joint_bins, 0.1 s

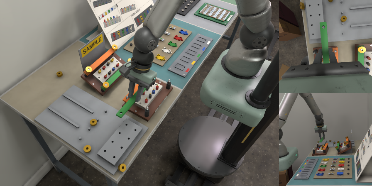R joints -27 26 30 119 -10 25 -28, 313 404 105, 1 27 -96, 100 -1 1, 21. Torso joints 498. Base. Camera 18 841 755, 34 -54 -77, -84 -55 2

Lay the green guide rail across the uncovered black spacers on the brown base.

139 119 135 146 133 119 121 26 128 128 128 128
